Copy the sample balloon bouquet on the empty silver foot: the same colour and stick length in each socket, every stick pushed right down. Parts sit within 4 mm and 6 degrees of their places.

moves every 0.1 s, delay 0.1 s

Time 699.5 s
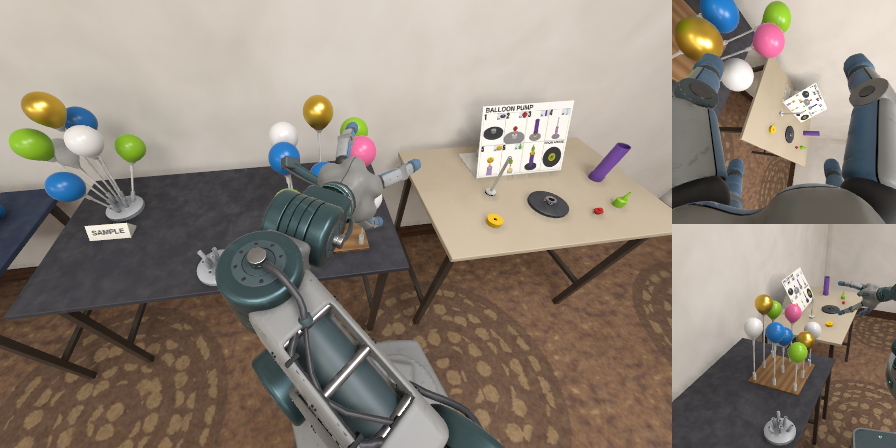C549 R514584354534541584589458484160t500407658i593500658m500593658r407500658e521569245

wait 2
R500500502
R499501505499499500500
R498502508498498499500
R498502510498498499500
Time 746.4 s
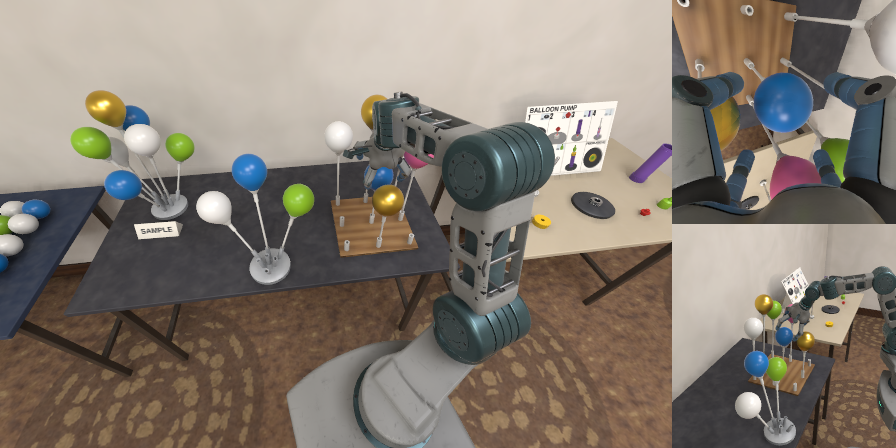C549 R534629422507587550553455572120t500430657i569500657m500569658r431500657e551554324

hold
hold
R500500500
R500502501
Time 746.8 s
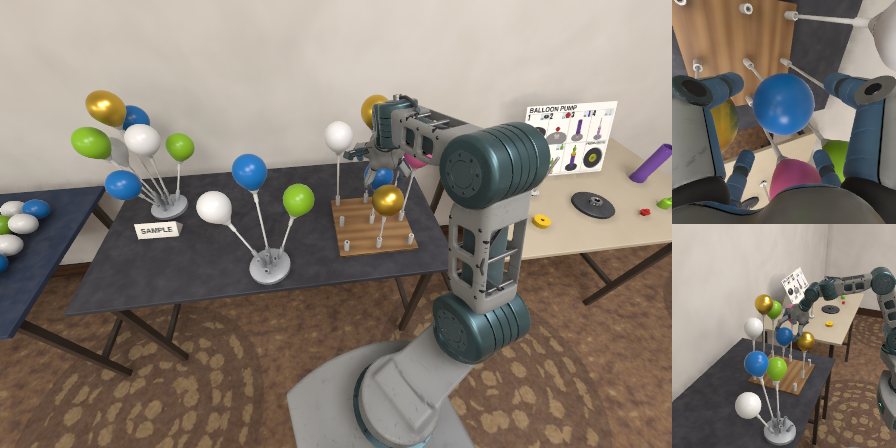C549 R534629422507586550553454572120t500430657i569500657m500569658r431500657e551555324

R501512507
R503522513
R503527516
R502526515t500506500i494500500m500495500r506500500
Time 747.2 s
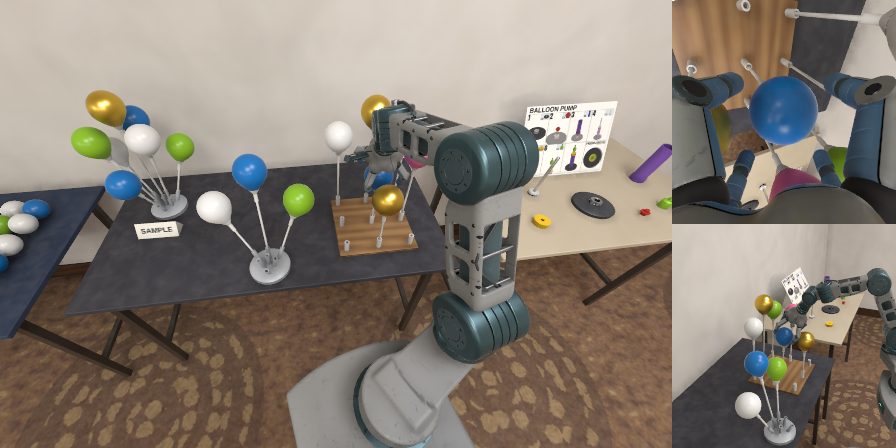C549 R535637426507587550553454572120t500430657i569500657m500569658r431500657e549557329

R501520511t500502500i497500500m500498500r503500500
R501514508t500507500i489500500m500490500r511500500
R501507504t500505500i495500500m500496500r505500500
Rt500505500i495500500m500496500r505500500
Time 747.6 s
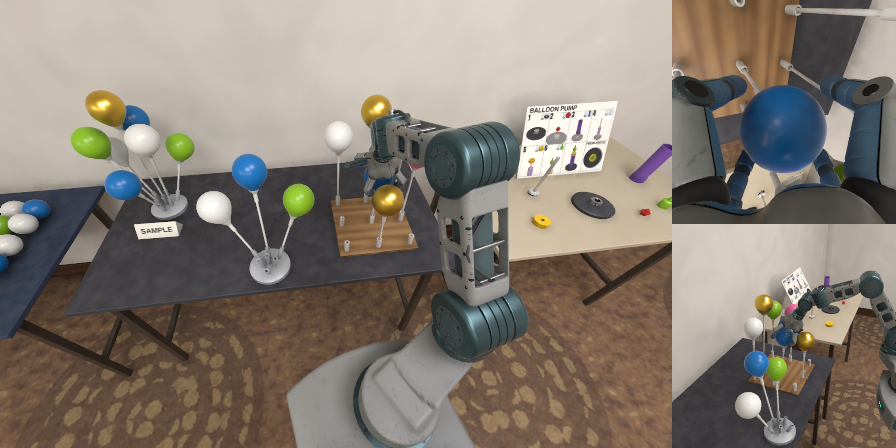C549 R535644430507586550552454572107t500437657i562500657m500562658r438500657e548560334

Rt500501500i499500500r501500500
Rt500507500i489500499m500489499r511500499
Rt500506500i494500500m500495500r506500500
Rt500512500i488500500m500488500r512500500
Rt500508500i500500501m500488500r500500501
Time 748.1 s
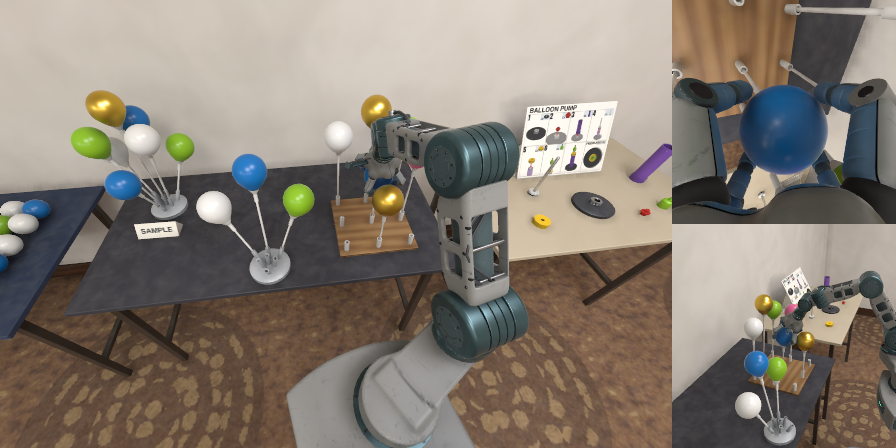C549 R535643430507586550552454572093t500444657i556500657m500556658r444500657e548560334

Rt500502500i497500500m500497500r503500500
Rt500507499i487500498m500489498r513500498
Rt500514498i477500496m500479496r523500496
R500499500t500517496i474500494m500475494r526500494
R500493500t500516497
R500485500
R500477499i475500495r525500495
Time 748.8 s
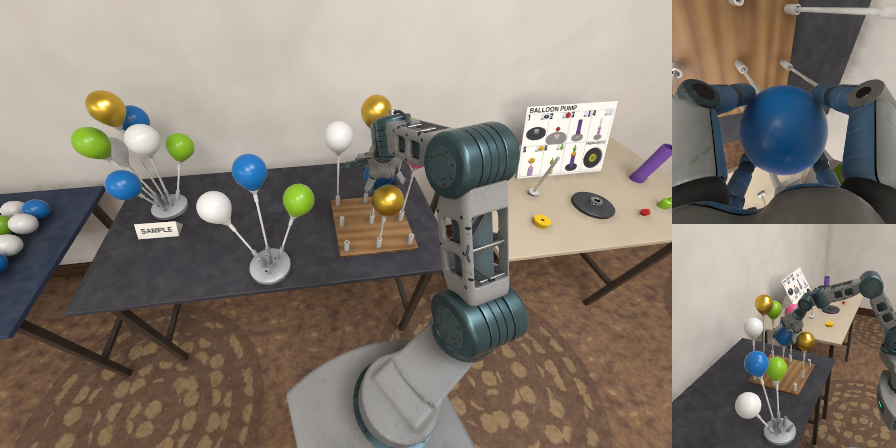C549 R535642430507586550553454572090t500445657i554500657m500554657r446500657e549559333

R500472500m500476495
R499472500
R499477500
R500486500
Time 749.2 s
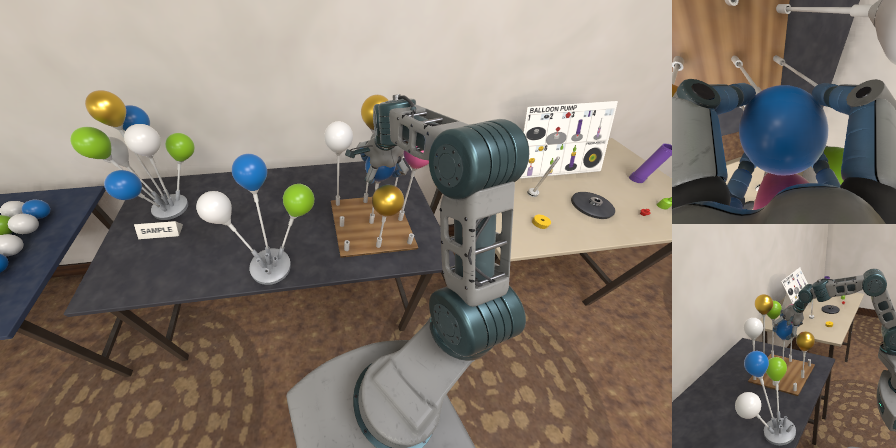C549 R535632430507586550552454572090t500445657i554500657m500554658r446500657e549557331

hold
hold
hold
hold
R497491497501498500500
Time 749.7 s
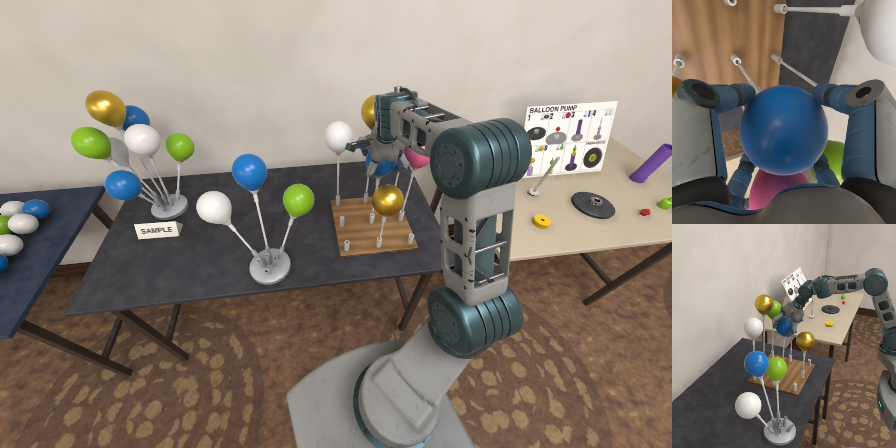C549 R535628430507586550553454572090t500445657i554500657m500554658r446500657e549556330

R494483493503495499500
R490482487505492497500
R486487483507489496500
R482491479508486496500
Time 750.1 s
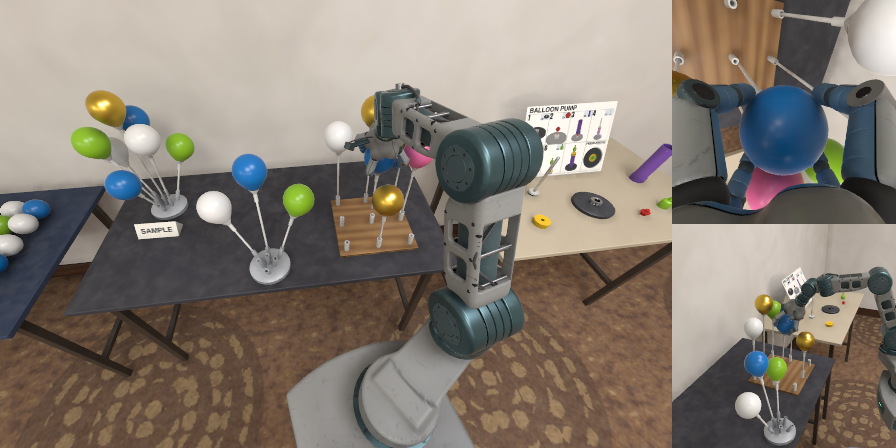C549 R532622426505583555545449573090t500445657i554500657m500554658r446500657e551553322

R481492476508484496500
R480494475507484496500
R479496475506483496500
R478497474505483496500
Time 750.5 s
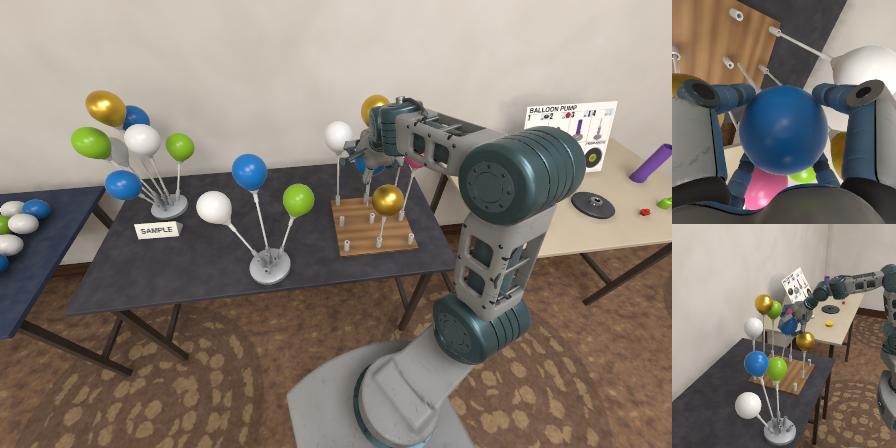C549 R524619417496576564524438575090t500445657i554500657m500554658r446500657e555550310

R477496473504483496500
R476497473504482496500
R476498472503482495500
R476498472503482495500
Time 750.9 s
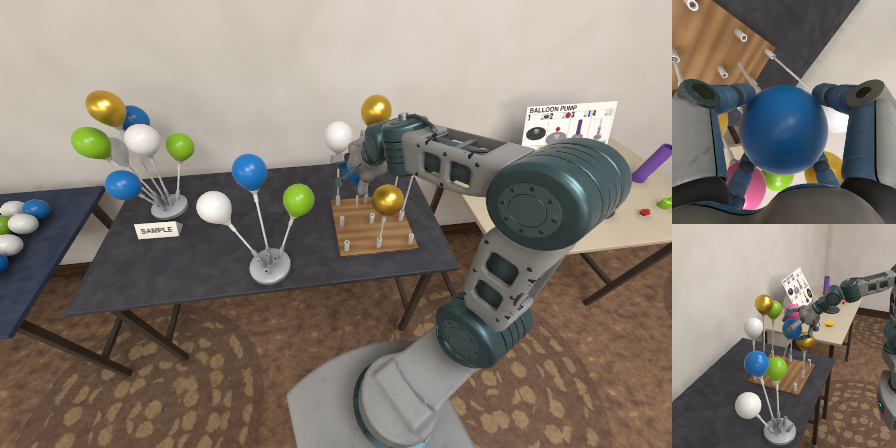C549 R514618405484572567501432573090t500445657i554500657m500554658r446500657e559549302

R475498471503482496500
R474498471502482496500
R474498471502482495500
R473499471502482495500
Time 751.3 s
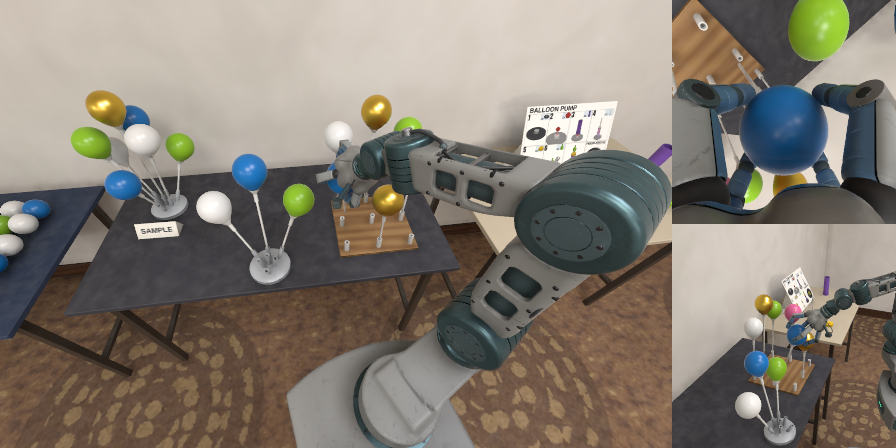C549 R503617393471571564477430567090t500445657i554500657m500554658r446500657e563549296

R474500471502483495500e505500491
R474500470502483495500
R474499469502482495500
R473500470501482496500
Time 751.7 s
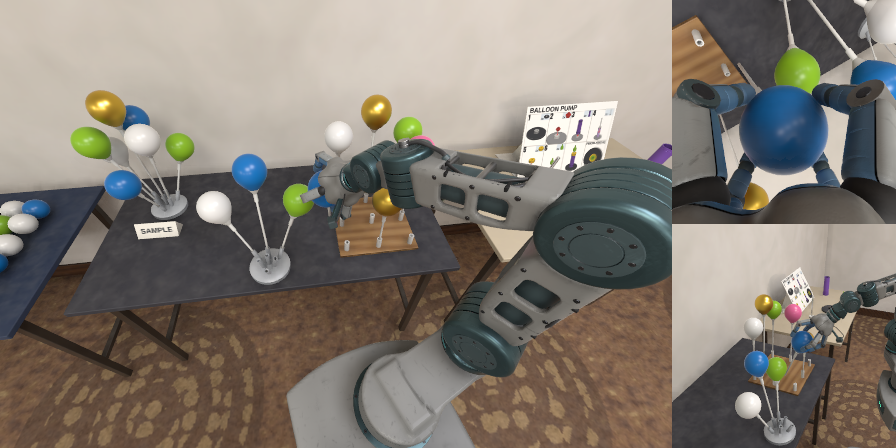C549 R491616380461571558456430556090t500445657i554500657m500554658r446500657e566549294

R473500471502482496500
R473501470502482495500
R473501471502482495500
R473501472502482495500
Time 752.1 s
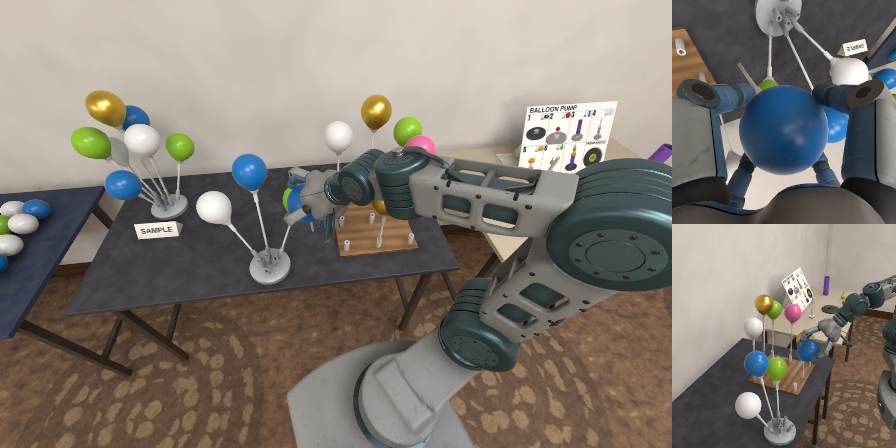C549 R480617367452573549438432540090t500445657i554500657m500554658r446500657e567549295

R473501471502482495500
R473502471502482494500
R473503472502482494500
R474504473502483494500
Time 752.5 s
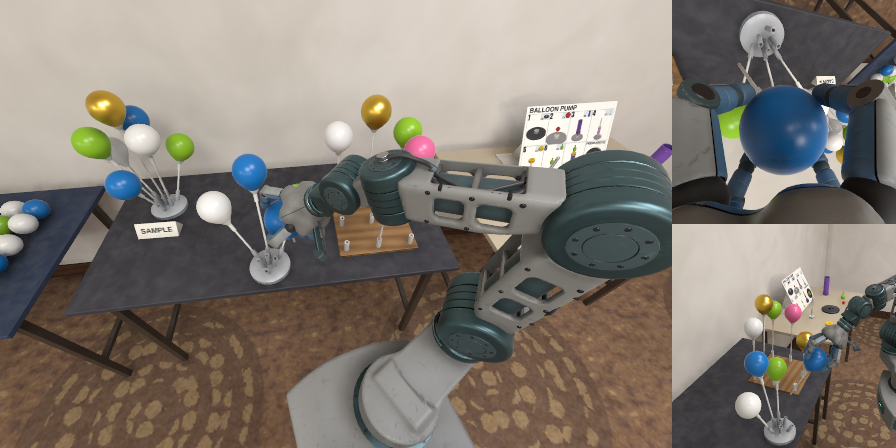C549 R468618354447575538425437519090t500445657i554500657m500554658r446500657e564549299

R474505474502483493500
R474507476502483493500
R475509478501483492500
R477512482500485492500
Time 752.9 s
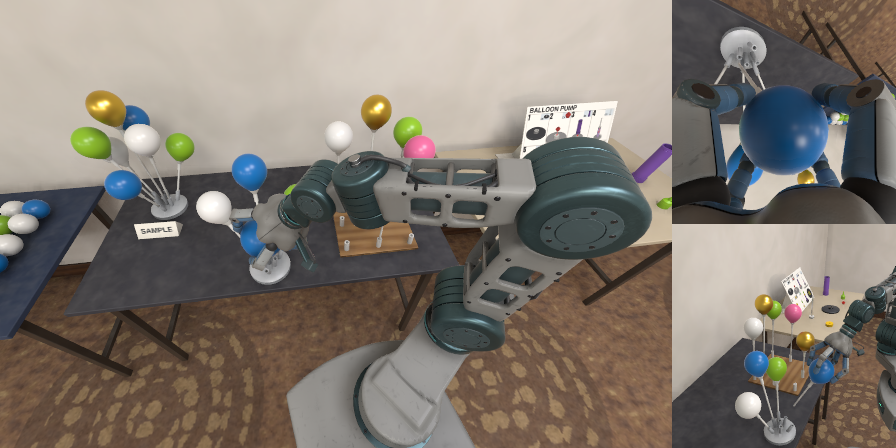C549 R457620343446580527417445497090t500445657i554500657m500554658r446500657e557549304

R479515487500487493500
R484519494501490495500
R490521500501494496500
R495519503500497498500
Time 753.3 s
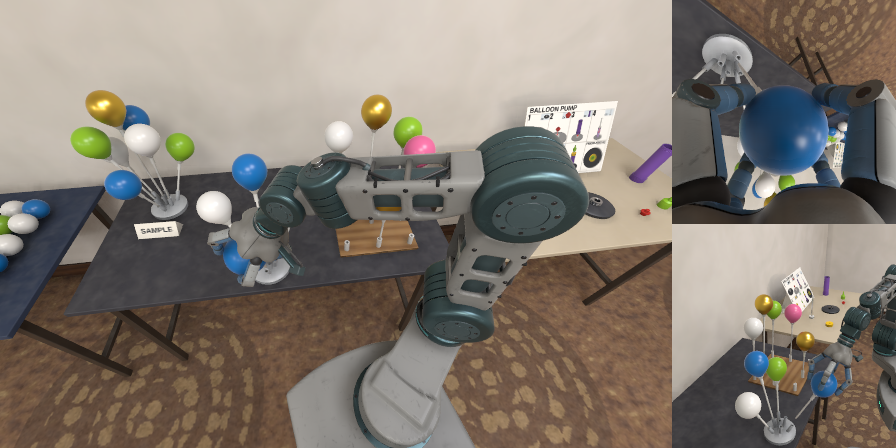C549 R450627339450585519413453482090t500445657i554500657m500554658r446500657e547549308

R497514505
R500507503
R501502501
hold
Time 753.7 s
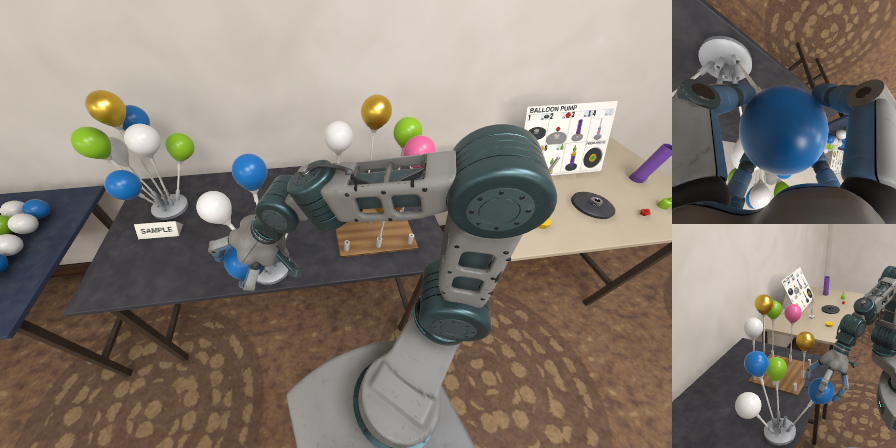C549 R449632340451585518413454481090t500445657i554500657m500554658r446500657e544549309

hold
R500503501
R500506502
R500507503
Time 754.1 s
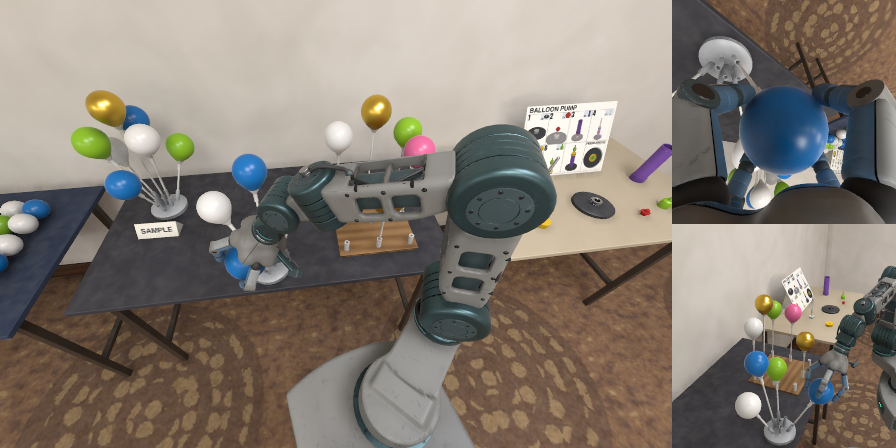C549 R448634340451585518413454481090t500445657i554500657m500554658r446500657e544549309

R500506503
R500506504
R500508504
R499512505
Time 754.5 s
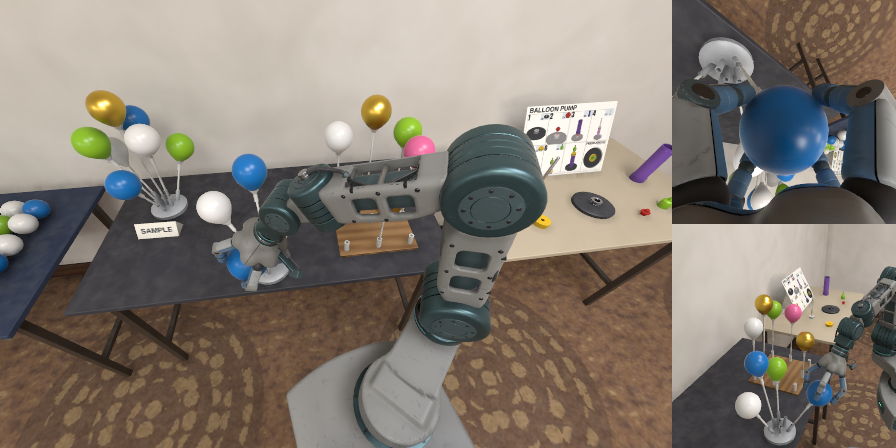C549 R448637342451585518413454481090t500445657i554500657m500554658r446500657e542550310

R499514506
R499515507
R499514507e492505501
R499511505
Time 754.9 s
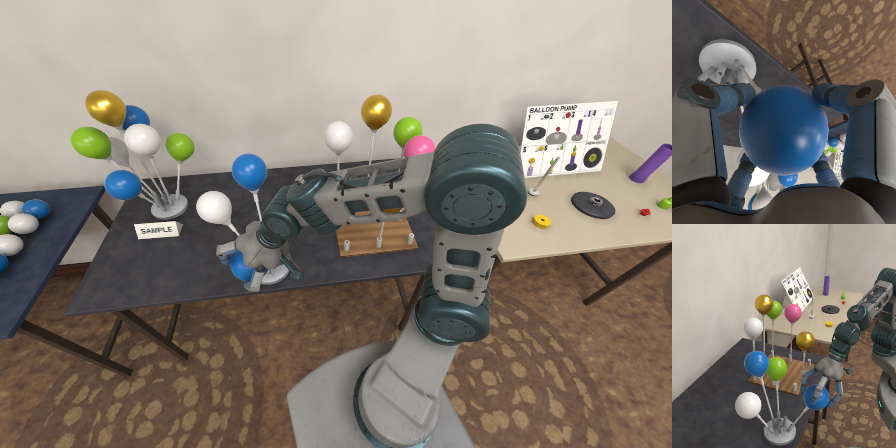C549 R448643345451585518413454481090t500445657i554500657m500554658r446500657e539551311

R500508503
R500505502
hold
hold
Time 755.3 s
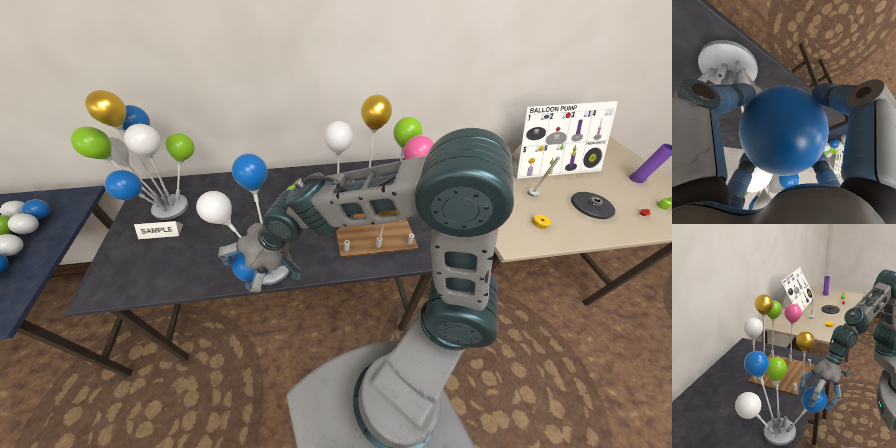C549 R448645346451585518413454481089t500445657i554500657m500554658r446500657e537552312

hold
R500500501t500512499i481499497m500482497r519499497
R500500500t500504499i493500499m500494499r507500499
R500500500t500499500i501500500m500501500r499500500
Rt500497500i503500500m500503500r497500500
Rt500495500i505500500m500505500r495500500
Rt500485500i515500500m500515500r485500500
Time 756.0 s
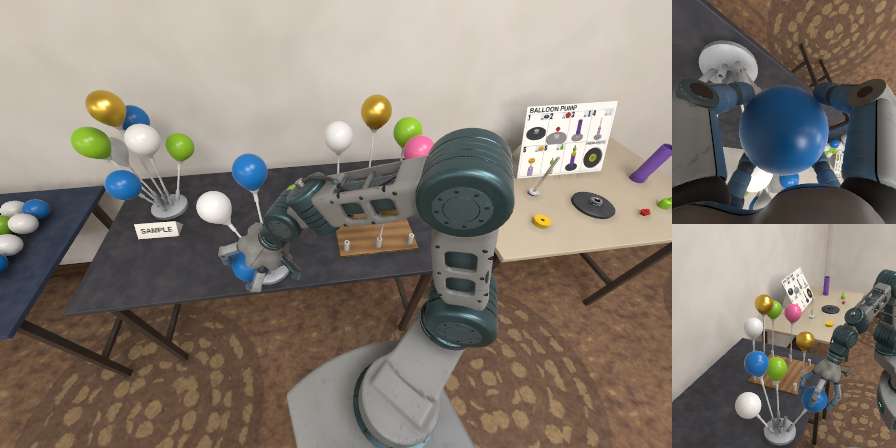C549 R448645346451585518413454481095t500443657i557500657m500557658r443500657e537552312

Rt500487500i513500500r487500500
Rt500492500i509500500m500509500r491500500
hold
R500499500
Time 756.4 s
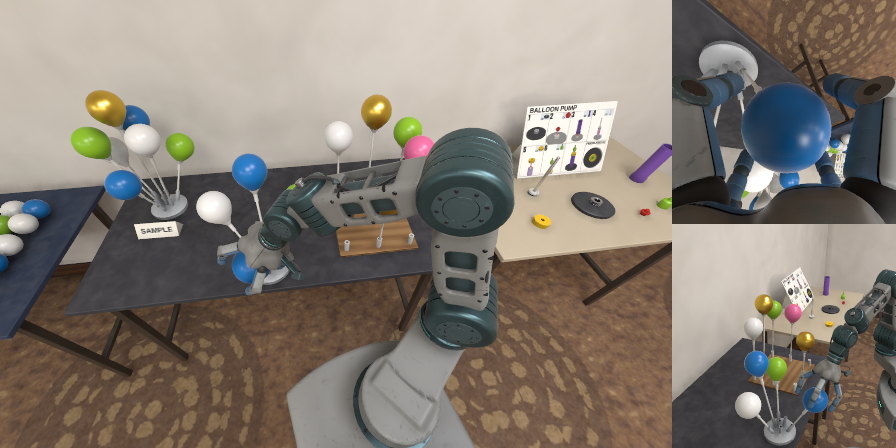C549 R448645346451585518413454481120t500430657i569500658m500569658r431500658e537552312

R504492498
R509484495
R516474493
R520468493500501501500
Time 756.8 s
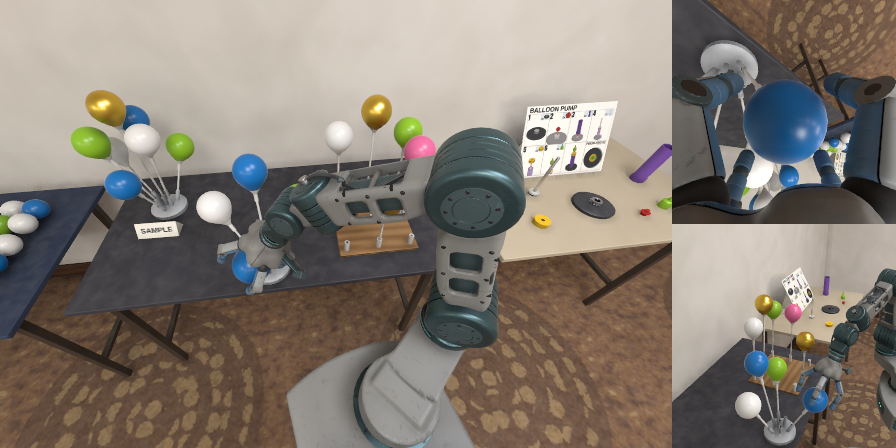C549 R451640344451585518413454481120t500430657i569500658m500569658r431500658e544550309

R523468502499506504500
R525472511498512507500
R525478518498516508500
R522483521498517508500
